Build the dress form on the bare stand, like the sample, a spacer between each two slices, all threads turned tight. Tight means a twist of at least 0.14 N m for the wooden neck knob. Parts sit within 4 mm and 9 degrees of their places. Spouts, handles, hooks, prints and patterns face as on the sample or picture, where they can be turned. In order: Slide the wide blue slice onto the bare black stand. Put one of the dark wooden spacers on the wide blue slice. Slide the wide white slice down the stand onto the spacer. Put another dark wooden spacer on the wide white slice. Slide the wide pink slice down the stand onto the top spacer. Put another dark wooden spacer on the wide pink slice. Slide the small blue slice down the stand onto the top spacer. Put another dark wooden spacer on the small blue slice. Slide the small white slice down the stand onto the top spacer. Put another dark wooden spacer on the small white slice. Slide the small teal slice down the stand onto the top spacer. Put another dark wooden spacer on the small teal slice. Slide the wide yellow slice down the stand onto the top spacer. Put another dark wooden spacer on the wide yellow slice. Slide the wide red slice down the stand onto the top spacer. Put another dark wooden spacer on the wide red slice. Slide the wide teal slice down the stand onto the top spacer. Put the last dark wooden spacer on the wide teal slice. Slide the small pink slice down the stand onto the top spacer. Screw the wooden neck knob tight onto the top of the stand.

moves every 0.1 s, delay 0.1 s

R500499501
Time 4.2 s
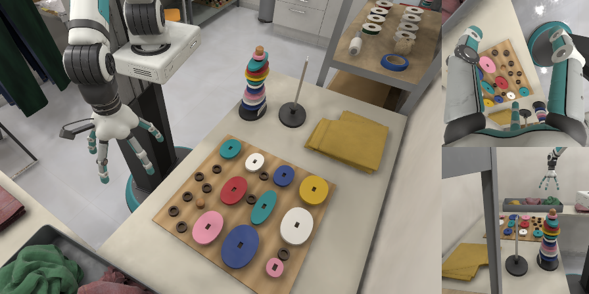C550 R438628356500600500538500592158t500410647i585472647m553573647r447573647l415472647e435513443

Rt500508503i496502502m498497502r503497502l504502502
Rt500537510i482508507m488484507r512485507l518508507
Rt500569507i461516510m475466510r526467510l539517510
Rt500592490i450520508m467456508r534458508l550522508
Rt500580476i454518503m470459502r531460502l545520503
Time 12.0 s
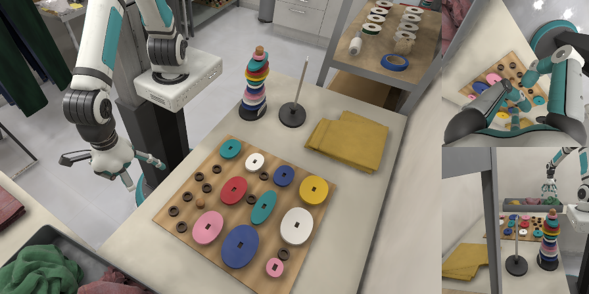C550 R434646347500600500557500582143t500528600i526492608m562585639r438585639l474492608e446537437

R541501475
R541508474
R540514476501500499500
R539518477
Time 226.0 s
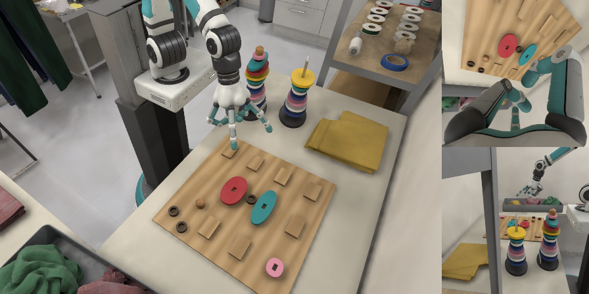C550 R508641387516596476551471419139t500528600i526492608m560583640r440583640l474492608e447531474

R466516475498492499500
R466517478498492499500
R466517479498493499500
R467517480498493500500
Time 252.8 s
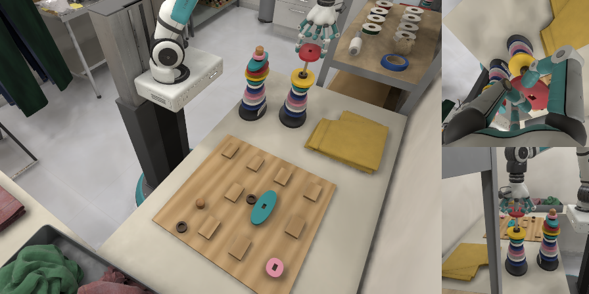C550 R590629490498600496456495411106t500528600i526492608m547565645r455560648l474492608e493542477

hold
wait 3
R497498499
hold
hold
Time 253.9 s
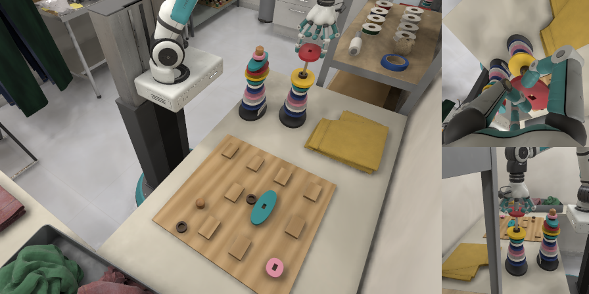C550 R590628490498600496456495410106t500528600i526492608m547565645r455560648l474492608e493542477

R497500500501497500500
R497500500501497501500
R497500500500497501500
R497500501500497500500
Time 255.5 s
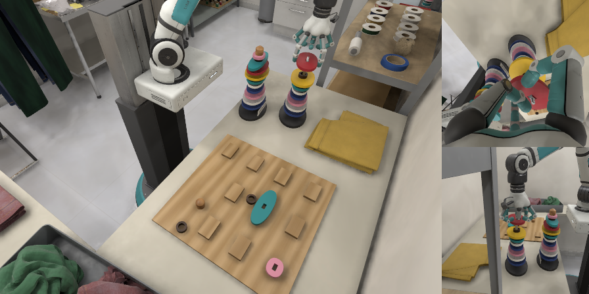C550 R588639491496600497465496406106t500528600i526492608m547565645r455560648l474492608e495543477

R498522499
R498517500
R498512500m496494502r501503498
R498508500m494491503r502504497
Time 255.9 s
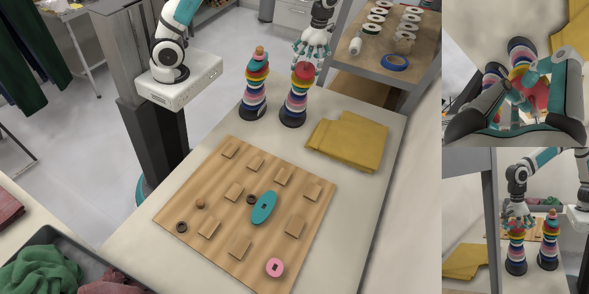C550 R588649491496600497465496406106t500528600i526492608m547565646r455560648l474492608e498545477

Rm492488503r502505497
Rm490489503r505503498
Rm489493502r507501500
R498499500m488498500r508498503
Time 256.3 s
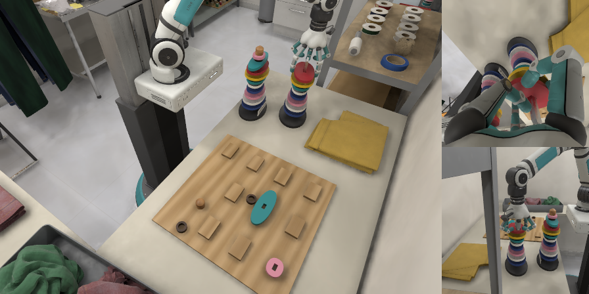C550 R588650491496600497465496406104t500528600i526492608m545556648r454564644l474492608e498546477

Rm503504500r500500502
Rm499499502r502498503
Rm497494503r501498503
Rm496495503
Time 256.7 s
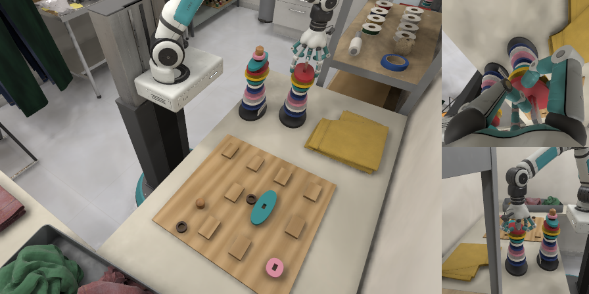C550 R588650491496600497465496406105t500528600i526492608m547558649r454564646l474492608e498546477

R499499499m495495503r500501501
Rm495499503r497506499
Rm497504501r495511497
hold
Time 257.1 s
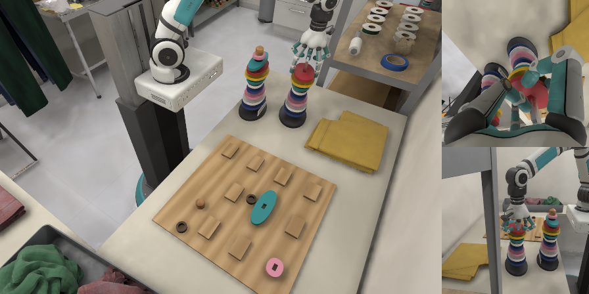C550 R588650491496600497465496406105t500528600i526492608m546554651r452567647l474492608e498546477

Rm509515495r497504498
Rm510515495
Rm511514494
Rm506509496r499500501
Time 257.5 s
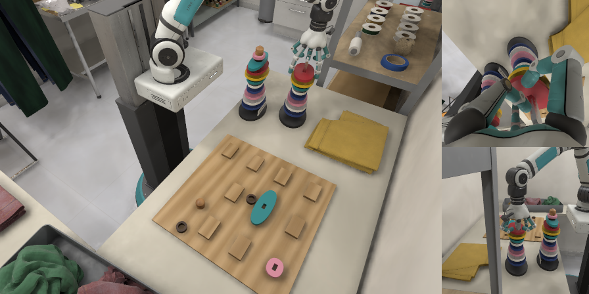C550 R588650491496600497465496406120t500528600i526492608m553568648r448573645l474492608e498546477

Rm500504499
R499498500m498501501
R499493501m497499501
R499487502
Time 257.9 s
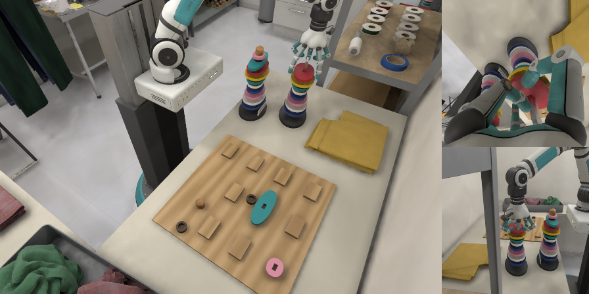C550 R588650491496600497465496406124t500528600i526492608m555574646r447573646l474492608e498546477

R498479500
R495473496500499500500
R490467485499496500500
R484464474499494500500
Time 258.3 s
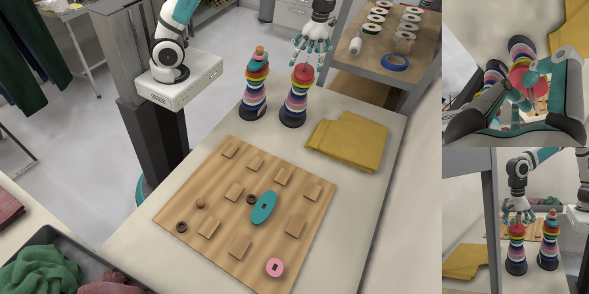C550 R587640490496600497466496406123t500528600i526492608m553572646r447573646l474492608e495544477

R478469464499491500500
R475478458498488501500
R474487455497485501500
R473493454496484500500
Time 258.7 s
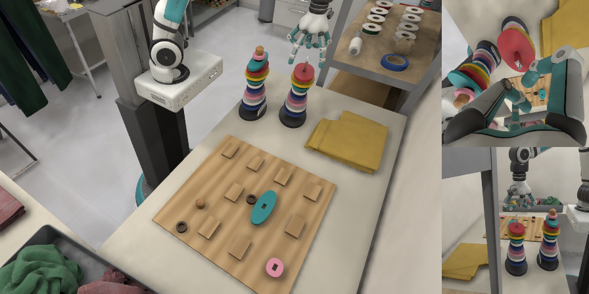C550 R578628473497600494482493402123t500528600i526492608m553572646r447573646l474492608e483538472

R472497454496484500500
R472500454497484500500
R473503453497485500500
R473506453496485500500
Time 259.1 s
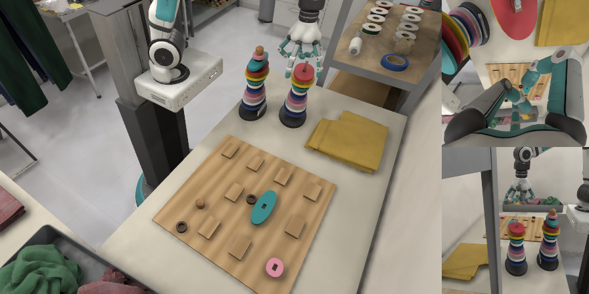C550 R566628452499599489506489401123t500528600i526492608m553572646r447573646l474492608e471534468

R473508454496484500500
R473509454497484499500
R473510455497484499500
R473512455497484499500
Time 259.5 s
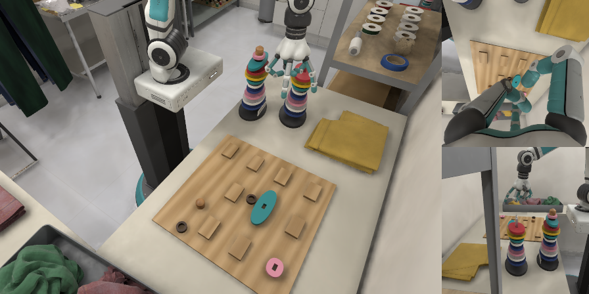C550 R554632432504599485530485406123t500528600i526492608m553572646r447573646l474492608e462532467

R473514455497484499500
R473515455497485498500
R473517456497485498500
R473518457497484498500
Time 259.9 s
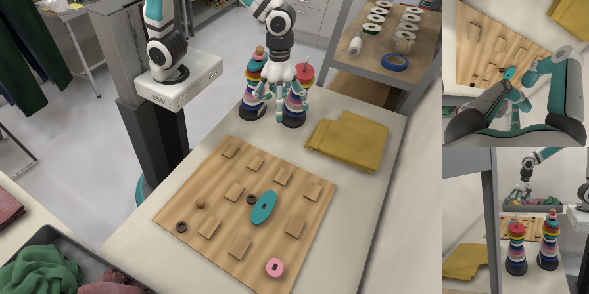C550 R543639412510598483551480416123t500528600i526492608m553572646r447573646l474492608e457531466

R474520459497484498500
R476521460497485498500
R477522463497486498500
R479522466498487498500
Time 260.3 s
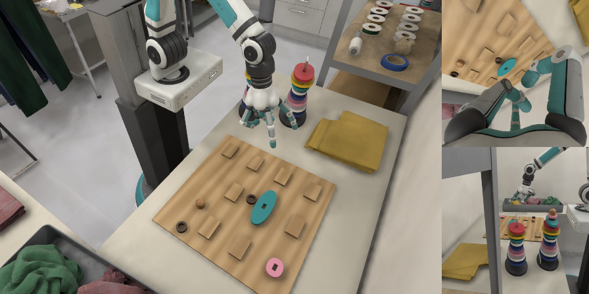C550 R532648394518597483568475431123t500528600i526492608m553572646r447573646l474492608e458532463

R480524469498487499500
R482525471498487499500
R484526474498488498500
R485527476498489498500
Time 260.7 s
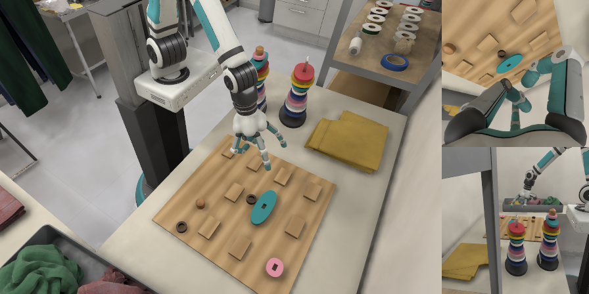C550 R524659380523596485580472447123t500528600i526492608m553572646r447573646l474492608e462533454

R485529479498489498500
R487531481499489498500
R489536482499490498500
R490541485499491499500
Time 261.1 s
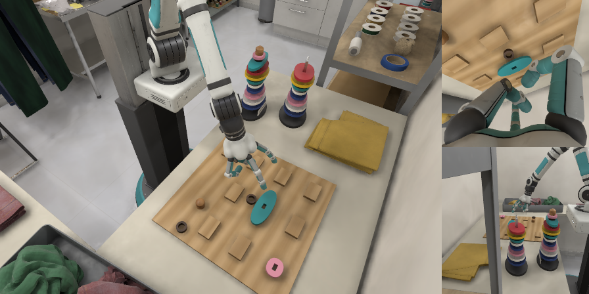C550 R519673371529595488587469461123t500528600i526492608m553572646r447573646l474492608e467538441

R492541490499494499500
R495536494499497499500
R497526498
R498515500
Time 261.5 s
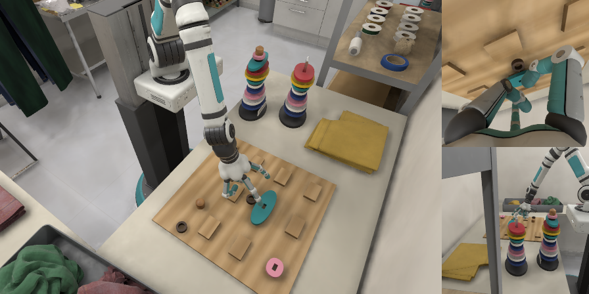C550 R516691367531595489589468468123t500528600i526492608m553572646r447573646l474492608e471546426

R499507501
hold
hold
hold
hold
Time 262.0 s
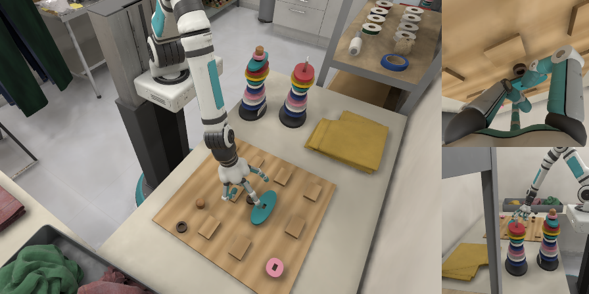C550 R516694367531595489589467468123t500528600i526492608m553572646r447573646l474492608e473548423

hold
R500499501
hold
R500499501
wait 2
Rm498499499r502497500
Rm491489504r509487505
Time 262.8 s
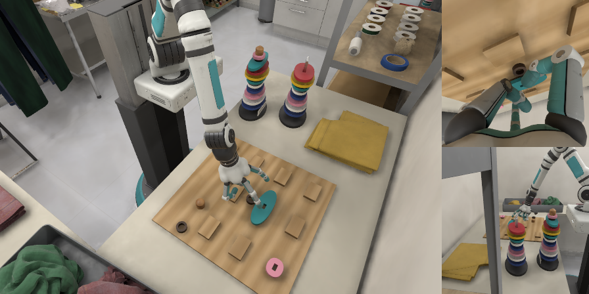C550 R516693367531595489589467468123t500528600i526492608m553572646r447573646l474492608e473548423

Rm489486505r510486505
Rm490486504r510486504
Rm493490502r507490502
Rm495493500r505493500
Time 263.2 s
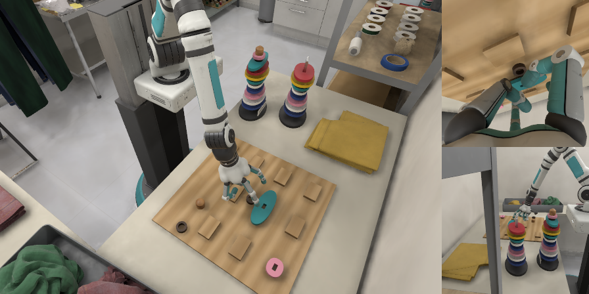C550 R516693367531595489589467468102t500528600i526492608m544560650r456560651l474492608e473548423

Rm496494500r504495500
Rm496495499r503495499
Rm496495499r503495499
Rm496495499r503495499
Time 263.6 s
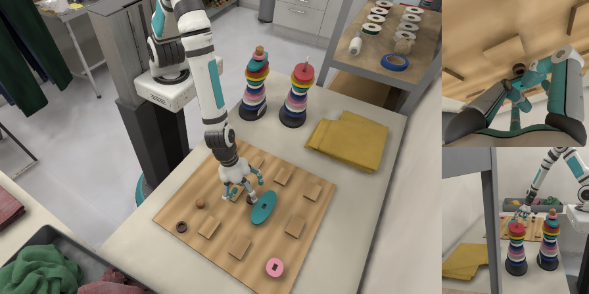C550 R516693367531595489589467468089t500528600i526492608m538552651r462553651l474492608e473548423

Rm497495499r503496499
Rm497495498r503496498
R499500500m497496498r503496498
R499505500m497496498r503496498
R499511501m497497498r503496498
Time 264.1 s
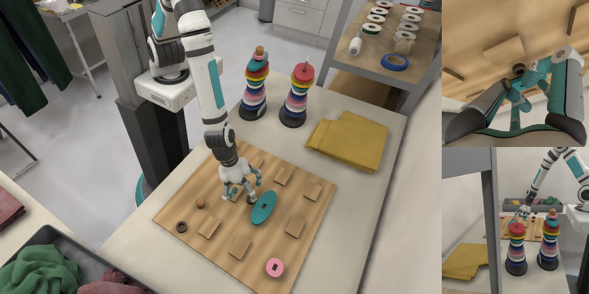C550 R516694367531595489589467468077t500528600i526492608m533545648r467545648l474492608e473548423

R500517501
R500520500
R499517500
R499512501
